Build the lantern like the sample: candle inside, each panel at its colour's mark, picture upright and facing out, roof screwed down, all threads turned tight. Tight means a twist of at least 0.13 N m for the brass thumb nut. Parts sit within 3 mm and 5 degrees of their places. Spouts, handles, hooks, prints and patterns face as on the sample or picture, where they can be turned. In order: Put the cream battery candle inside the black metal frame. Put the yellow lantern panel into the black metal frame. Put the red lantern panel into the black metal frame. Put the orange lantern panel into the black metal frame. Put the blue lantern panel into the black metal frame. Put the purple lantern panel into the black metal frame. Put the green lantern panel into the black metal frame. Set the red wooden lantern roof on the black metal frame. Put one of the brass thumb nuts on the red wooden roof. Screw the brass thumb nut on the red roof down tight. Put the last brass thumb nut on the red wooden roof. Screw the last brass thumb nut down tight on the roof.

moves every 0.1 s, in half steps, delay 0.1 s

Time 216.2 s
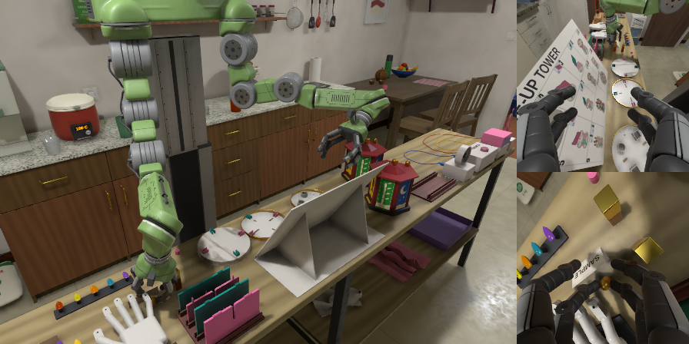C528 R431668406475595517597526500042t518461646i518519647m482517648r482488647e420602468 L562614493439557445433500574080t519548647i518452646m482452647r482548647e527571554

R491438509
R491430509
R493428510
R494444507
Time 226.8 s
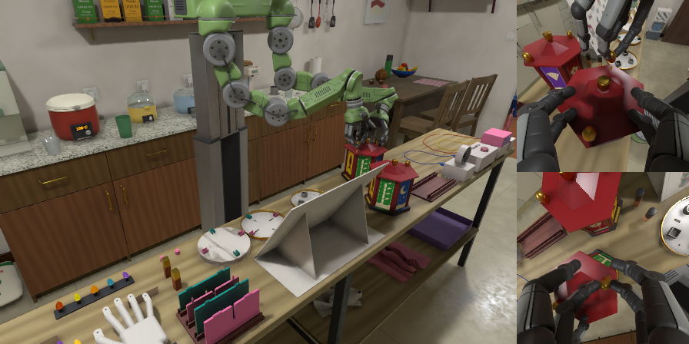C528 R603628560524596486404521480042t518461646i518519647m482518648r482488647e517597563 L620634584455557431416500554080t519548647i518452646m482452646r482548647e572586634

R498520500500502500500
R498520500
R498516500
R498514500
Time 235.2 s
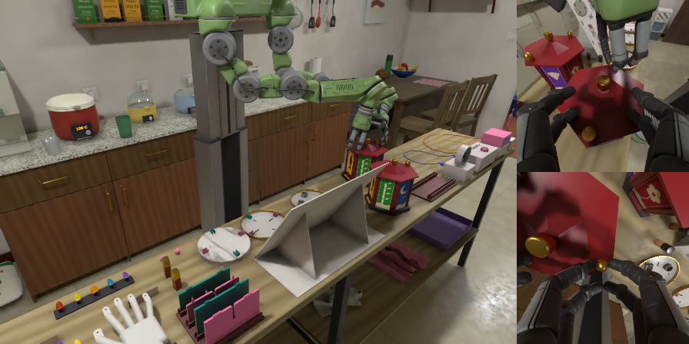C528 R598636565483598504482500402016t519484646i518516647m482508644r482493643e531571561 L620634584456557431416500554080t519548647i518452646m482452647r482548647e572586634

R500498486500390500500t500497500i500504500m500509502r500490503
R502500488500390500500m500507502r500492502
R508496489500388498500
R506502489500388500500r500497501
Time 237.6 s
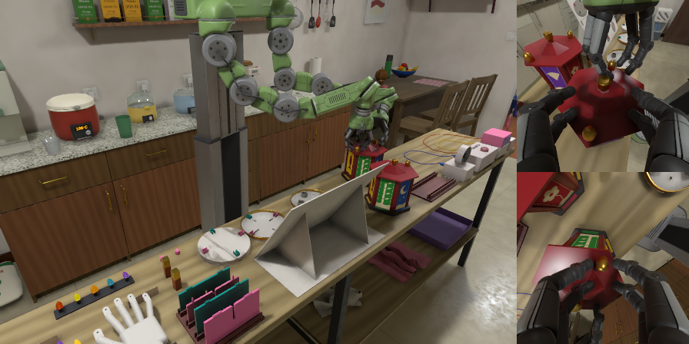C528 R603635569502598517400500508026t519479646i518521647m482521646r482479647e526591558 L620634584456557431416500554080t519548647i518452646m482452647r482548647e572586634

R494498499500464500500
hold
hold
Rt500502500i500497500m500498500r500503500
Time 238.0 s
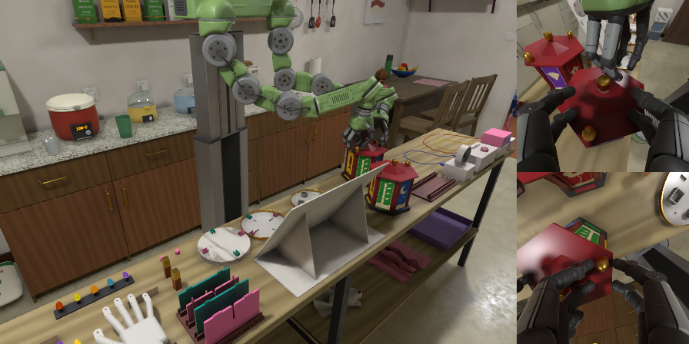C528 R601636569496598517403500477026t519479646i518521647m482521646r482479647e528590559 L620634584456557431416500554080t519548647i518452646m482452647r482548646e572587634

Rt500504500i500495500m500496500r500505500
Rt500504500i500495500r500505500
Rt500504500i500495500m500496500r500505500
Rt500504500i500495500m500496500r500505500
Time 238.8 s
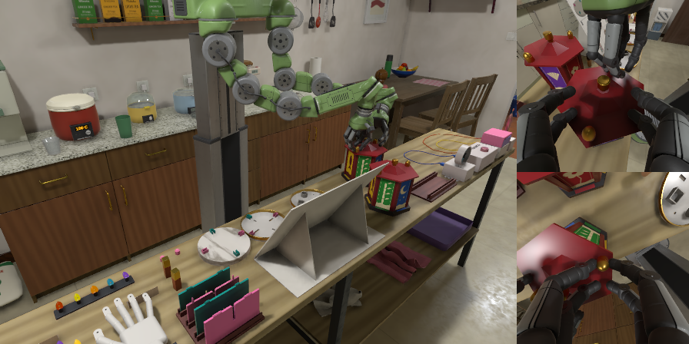C528 R601636569496598517403500477012t519486646i518514646m482507643r482495643e528590559 L620634584456557431416500554080t519548647i518452646m482452647r482548646e572587634

R500498500500518500500t499524487i500465479m500475484r500526483 Lr500500501
R502498500500542500500i500466480m500476486r500524485
R506496499500574500500t500523488i500467481m500477487r500523486
R510496498500598500500t501522489i500468482m500478488r500523487
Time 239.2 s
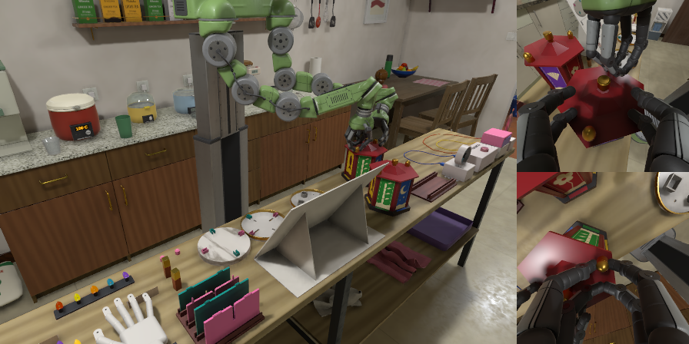C528 R603636569501598517400500507010t518487646i518513646m482506642r482496643e526591558 L620634584455557431416500554080t519548647i518452646m482452647r482548647e572586634

R511496494500610500500r500522487
R509496492500614498500i500469483m500479488
R506498489500616498500t500521489r500521487
R506498487500614500500t500521490i500471484m500480489r500520488
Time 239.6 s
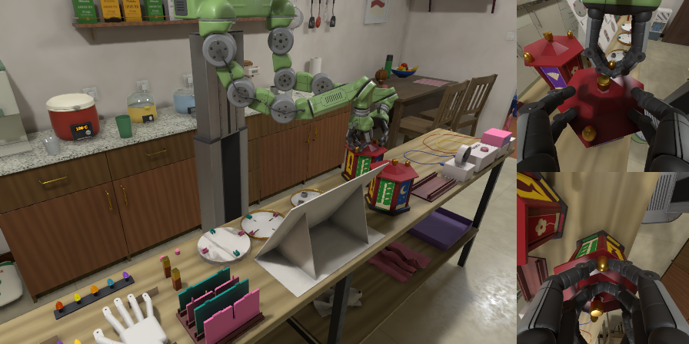C528 R606636567514598511437500577010t519486646i518513646m482506643r482496643e522593559 L620634584455557431416500554080t519548647i518452646m482452647r482548647e572586634

R502498486500614502500t500520490 Lr500499500
R500498486500614502500i500471485m500481490r500520489
R497498484500616500500t500520491r500519489e500494512
R494498485500616500500e506494511
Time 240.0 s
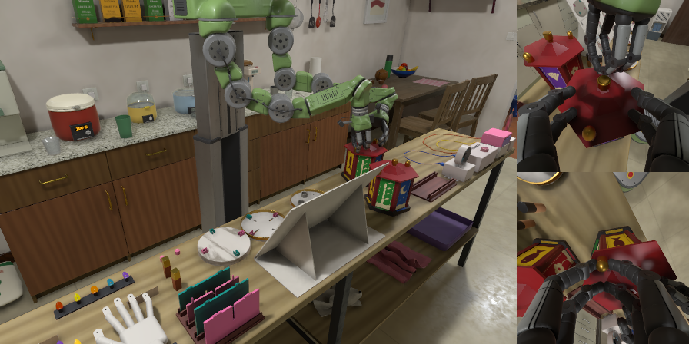C528 R607636564517598500504499600011t519487646i518513646m482506643r482496643e520593561 L620634584455557431416500554080t519548647i518452646m482452647r482548647e572586634

R492498487500614500500t500519491i500472485
R490498487500614502500i500472486m500482491r500518490
R486498490500614502500t500518492i499474487m500484492r500517491 Lm500500501
R485498492500616500500t500517492r500516491
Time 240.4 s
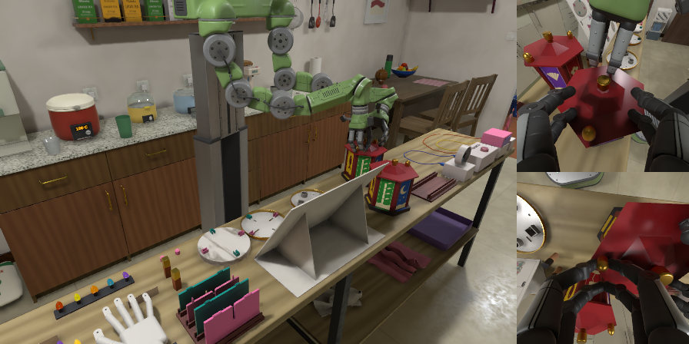C528 R605636561511599487577500564011t519487646i518514646m482506643r482496643e522590563 L620634584455557431416500554080t519548647i518452646m482452647r482548646e572586634

R483498497500616500500t500516492i499475488m500485492r500515492
R484498499500614500500t500516493i499476489m500486493r500514493
R484498501500614500500t500515493i499477489m500487493e526464500
R485498505500614500500i499477489
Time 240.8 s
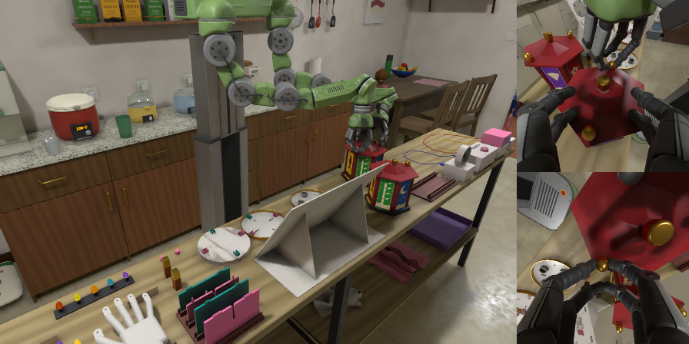C528 R601636560496599483597500476011t519487646i518514647m482506643r482495643e527581564 L620634584456557431416500554080t519548647i518452646m482452647r482548646e572587634

R485498506500616500500i499478489r500513493 Lm500500499
R487498508500614500500
R490498512500616500500e518468489 Lr500499501
R492498513502616500500e512484488
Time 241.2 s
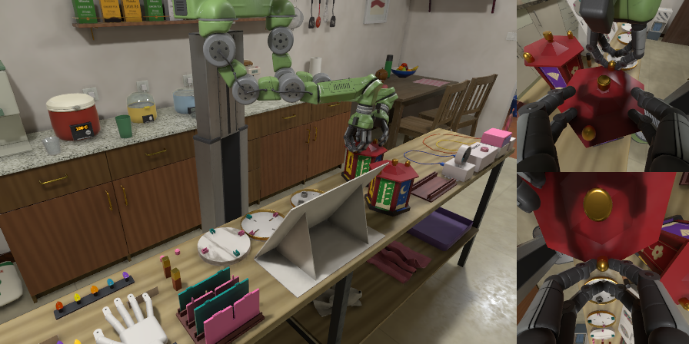C528 R599636562485598490557500418011t519486646i518513646m482506643r482495643e530574563 L620634584455557431416500554080t519548647i518452646m482452646r482548646e572586634

R494498513502614500500e506492487
R496498513500610500500e502498488
R500498510500592500500e498502490
R499498508500568500500e499502492
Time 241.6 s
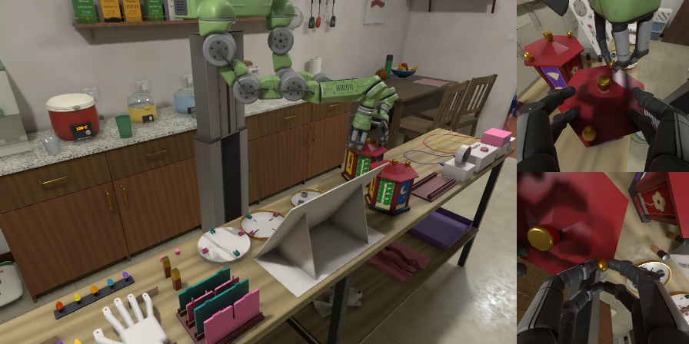C528 R598636565483598504480500402011t519487646i518514646m482506643r482495643e531572561 L620634584455557431416500554080t519548647i518452646m482452646r482548647e572586634

R499498504500538500500e499500496 Lr500499500
Lm500500501
hold
hold
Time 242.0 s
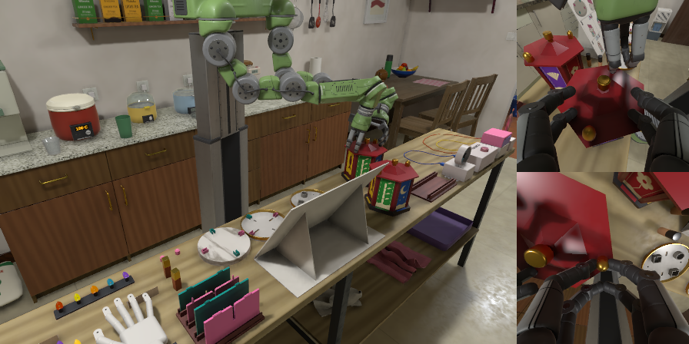C528 R598636566484598508458500409011t519487646i518513646m482506643r482495643e531572560 L620634584455557431416500554080t519548647i518452646m482452647r482548647e572586634

hold
Rt500512495i499483493m500490495r500510495
R498498498500498500500t500504499i500494498m500497499r500504499
R498498498500492500500t500499500i500501500m500501500r500499500
R496498499500484500500t500499500i500501500m500501500r500499500
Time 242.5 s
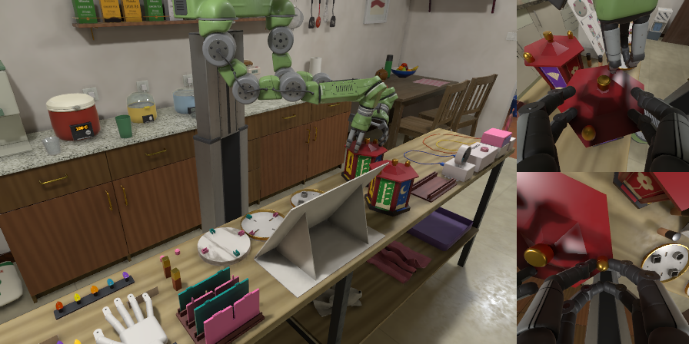C528 R598636566484598507459500409013t519486647i518514647m482507644r482495644e531572560 L620634584456557431416500554080t519548647i518452646m482452647r482548647e572586634

R495498495500464498500t500498500i500501500m500501500r500498500
R495500493500442498500i500502500m500502500r500498500
R496500488500418500500t500495499i500505499m500507500r500492500
R498500486500400500500t500495500m500509502r500489502
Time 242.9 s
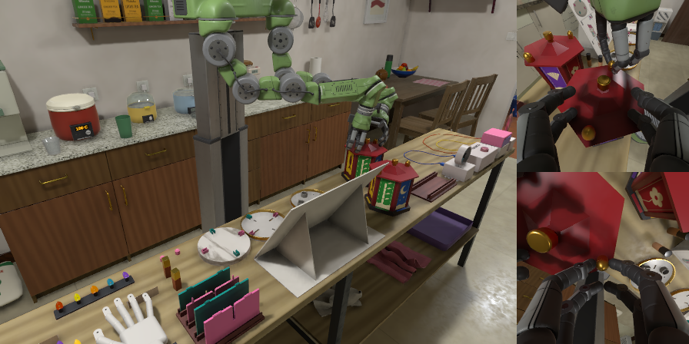C528 R598636565483599502490500400017t519483647i518517647m482509644r482492644e531573561 L620634584456557431416500554080t519548647i518452646m482452647r482548647e572586634

R502498486500390500500t500497500m500509502r500490502e498530511 Le500502500
R502498488500388500500i500502500m500507502r500493502
R506498489500388500500r500496501 Lm500500499
R508500489500390500500
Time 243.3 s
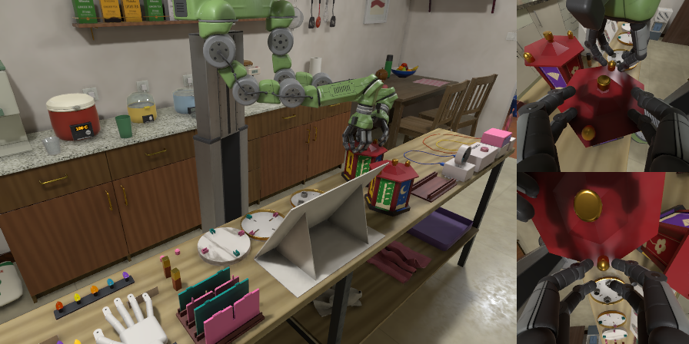C528 R599635562488599488571500430025t519479647i518521646m482519646r482481646e530580563 L620634584456557431416500554080t519548647i518452646m482452647r482548647e572586634

R509500491500390498500
R511500494500388498500r500499500
R512500498498388500500
R512500502498388500500 Lm500501501r500500501
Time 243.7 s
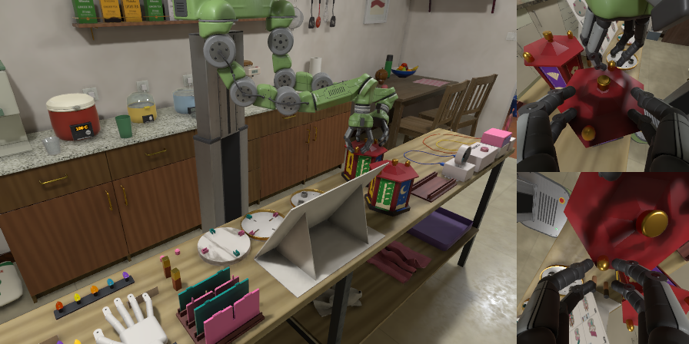C528 R602636560501599483600500503026t519479647i518521646m482520646r482480646e526588564 L620634584455557431416500554080t519548647i518452646m482451646r482548647e572586634

R511498504500388500500 Lr500501500
R509500507500388500500
R509498509500388500500
R508500509500388500500
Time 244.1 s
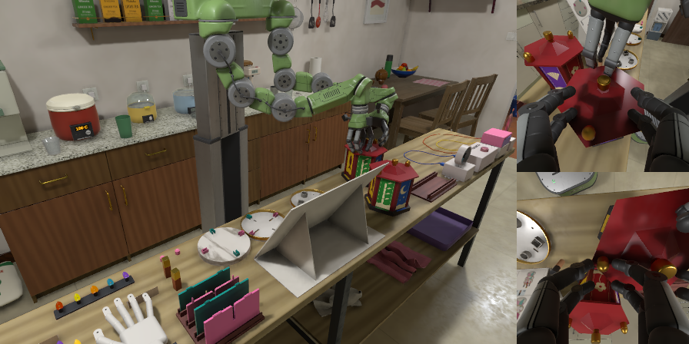C528 R605636561512598487574500567026t519479647i518521646m482520646r482479646e523593564 L620634584456557431416500554080t519548647i518452646m482452647r482548646e572586634

R504500512500388500500
R500500512500388500500
R498498514500388500500
R496498515500388500500
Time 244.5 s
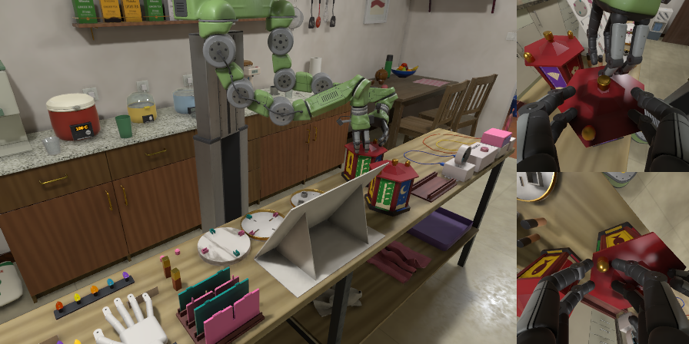C528 R606636564517599500502500600026t519479647i518521646m482520646r482479646e521596562 L620634584456557431416500554080t519548647i518452646m482452647r482548646e572586634

R494498513500390498500
R492500511500388500500m500502501
R489500510500388500500 Lr500500501
R487498506500388500500
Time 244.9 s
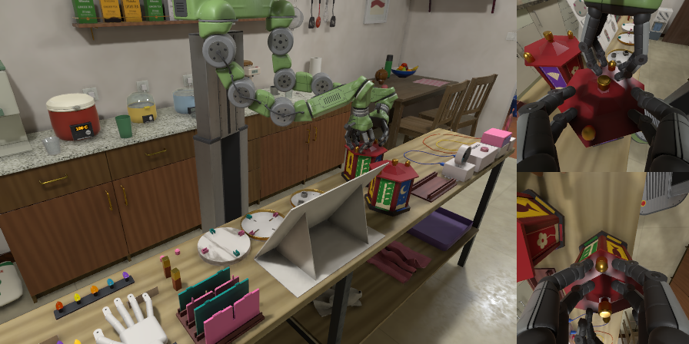C528 R605636568512599512429500570026t519479647i518521646m482521646r482479646e522596560 L620634584456557431416500554080t519548647i518452646m482452647r482548646e572586634

R485500505500388500500
R485498505502392500500
R486500502500412500500
R490498500500434500500
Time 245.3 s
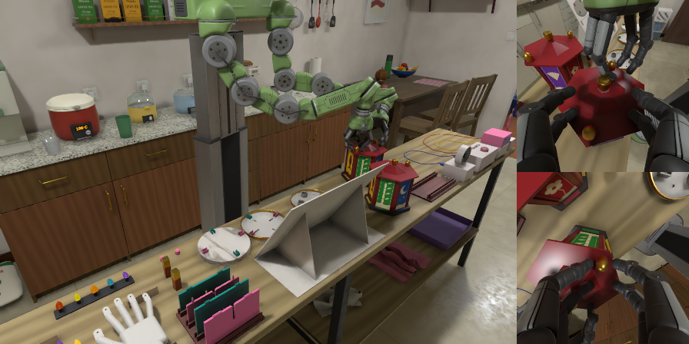C528 R602635569499598518400500493026t519479647i518521646m482521647r482479646e527592558 L620634584455557431416500554080t519548647i518452646m482452647r482548647e572586634

R492500499500464500500
R496498499500488500500
hold
R498498498500500500500 Lm500499500
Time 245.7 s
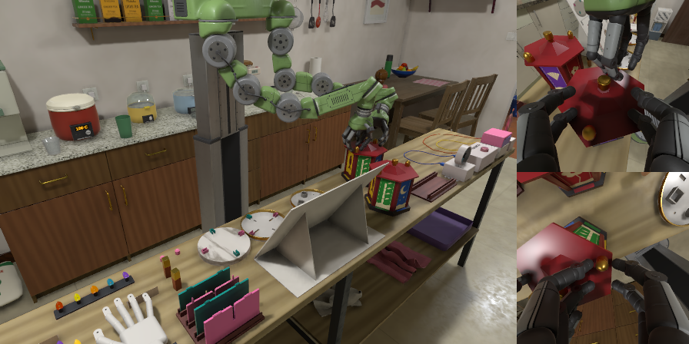C528 R601636569496598517403500477026t519479647i518521646m482521647r482479646e528591558 L620634584455557431416500554080t519548647i518452646m482452647r482548647e572586634

Rt500503500i500498500m500497500r500502500
Rt500505500i500496500m500495500r500504500
Rt500505500m500495500r500504500
Rt500505500i500496500m500495500r500504500 Lr500500499
R498500500t499500500i500496500m500495500r500504500
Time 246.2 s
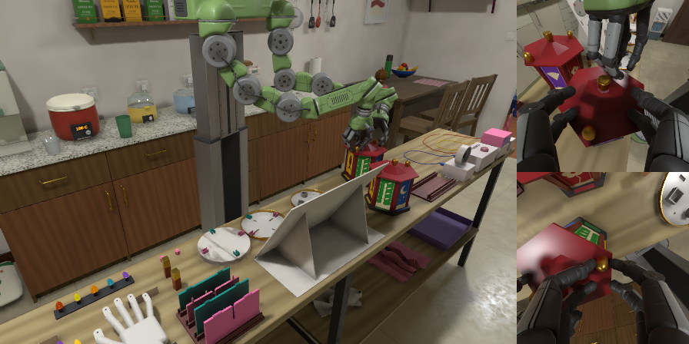C528 R601636569496598517403500477017t519484647i518517646m482516647r482483646e528591558 L620634584455557431416500554080t519548647i518452646m482452647r482548647e572586634

Ri500496501r500504501
Rt500502499i500499500m500499499r500501500
Rt500514495i500484493m500484492r500516493 Lr500499501
Rt500525488i500469482m500469482r500530482
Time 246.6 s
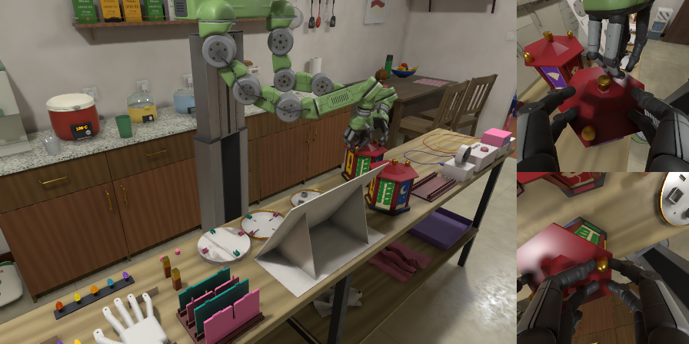C528 R601636569496598517403500477015t518484647i518515647m482512646r482486646e528591558 L620634584456557431416500554080t519548647i518452646m482452647r482548646e572586634

Rt500529483i500462475m500465476r500534476
R498498498500504500500t500526485i500465478m500473482r500527482
R500496500500520500500t500525487i500466480m500475485r500525485
R502496500500542500500
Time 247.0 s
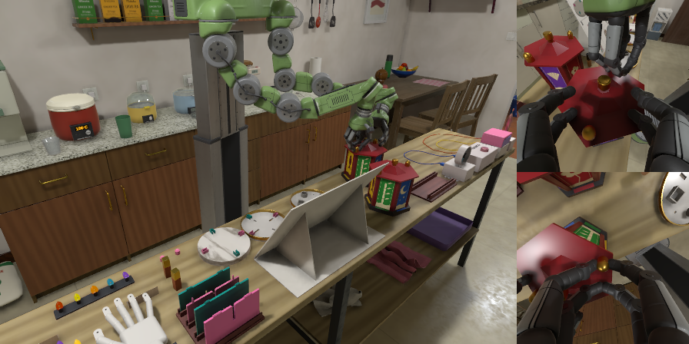C528 R601636569496598517402500480010t518487646i518513645m482504642r482494642e528591558 L620634584455557431416500554080t519548647i518452646m482452647r482548646e572586634

R506496499500572500500t500524488i500467481
R510496496500598500500i500468482m500476486r500524486
R509496494500612500500t500523488i500469483m500477486r500523486
R509496492500616500500t500522489i500470484m500479487r500522487
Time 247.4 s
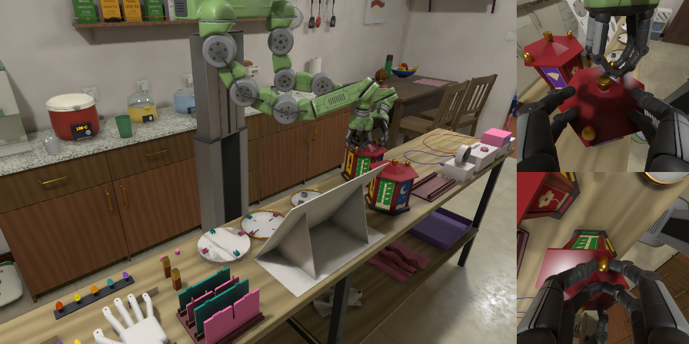C528 R604636568508598516411500545010t518487646i518514646m482503643r482494643e524594559 L620634584455557431416500554080t519548647i518452646m482452647r482548646e572586634

R509498491498616500500t501521490i500472485m500480488r500521488
R506498487498614500500t501520490i500472486m500481489r500520489
R504496485500614500500i500473486
R500498486500614500500t500519491i500473487m500482490r500519490 Lm500499500
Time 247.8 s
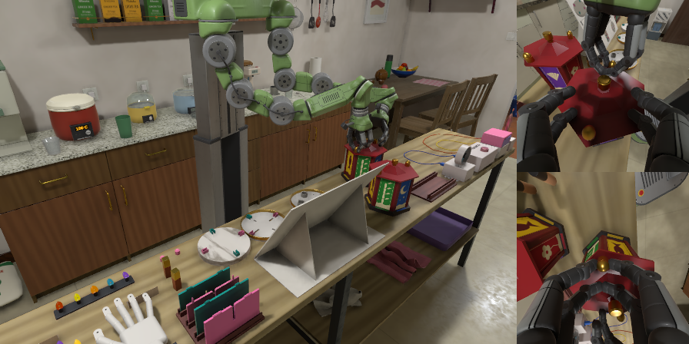C528 R606636566516598506464500593011t519487646i518514646m482504643r482493643e521595560 L620634584455557431416500554080t519548647i518452646m482452647r482548647e572586634

R497498484500614500500i500474487m500483490r500518490e500496512
R495498485500614500500t500518492m500483491e506494511
R492498487500616500500i500475488m500484491r500517491e512488510
R490498487500616500500t500517492
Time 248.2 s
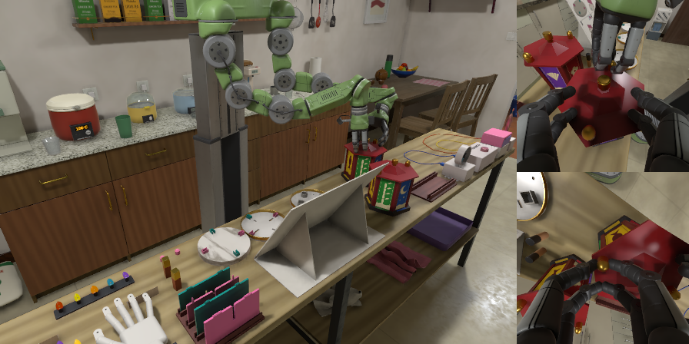C528 R606636562516598492544500590011t519487646i518514646m482504643r482493643e521594562 L620634584455557431416500554080t519548647i518452646m482452647r482548647e572586634

R486498490500614500500i500477489m500485492r500516492
R485498492500614500500t500516493m500486493r500515493
R485498494500614500500i500478490m500487493r500514493
R484498499502614500500t500515493i500479490
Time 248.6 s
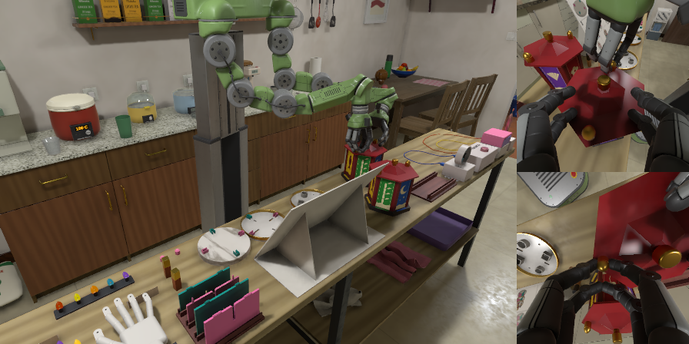C528 R603636560505598483596500528011t519487646i518514646m482504643r482493644e523589564 L620634584455557431416500554080t519548647i518452646m482452647r482548647e572586634

R484498501502616500500m500488493r500513493
R484498503500616500500t500514494i501480491m500488494r500513494
R485498506500614500500m500489494e525462494
R487498508500616500500i501480491r500512494
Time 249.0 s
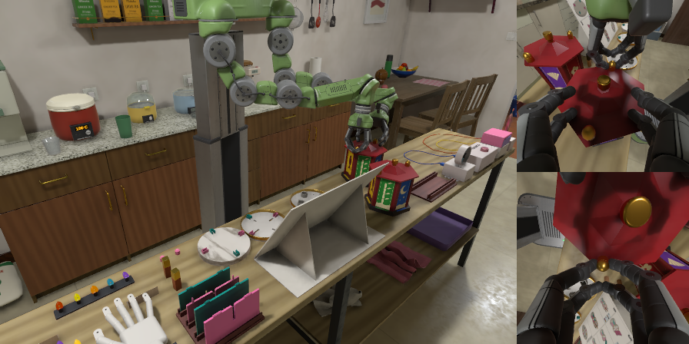C528 R600636561491598485585500448011t519487646i518514646m482504643r482493644e528580564 L620634584455557431416500554080t519548647i518452646m482452647r482548647e572586634

R489498510500616500500
R492498511500616500500e512472488
R494498513500614500500e506484487
R496498513500612500500i501481492m500489495e500498488
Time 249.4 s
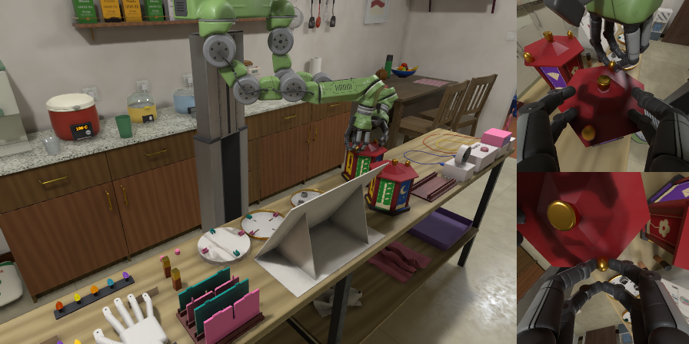C528 R598636564483598497519500402011t519487646i518514646m482504643r482493644e531573562 L620634584455557431416500554080t519548647i518452646m482452647r482548647e572586634

R498498511500592500500
R499498508500568500500i501481492m500490495r500511495
R499498504500536500500i501482492
R498498500500514498500t500514494i501482492
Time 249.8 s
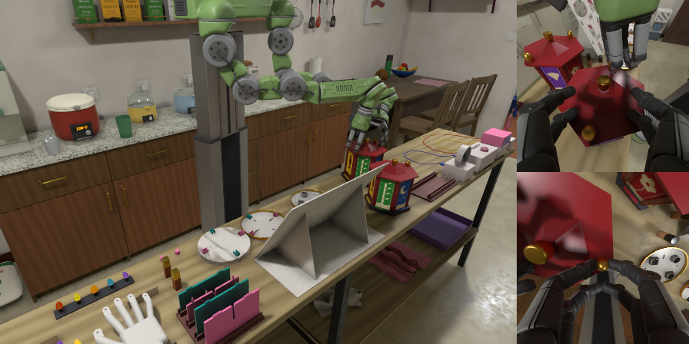C528 R598636566484598507460500408011t519487646i518514646m482504643r482493644e531572560 L620634583455557431416500554080t519548647i518452646m482452647r482548647e572586634

Rt499513494i501482492m500490495
Ri501482492r500510495
R496498499500498500500t500510496i501487495m500493497r500508497
Rt500503499i500495499m500497499r500503499
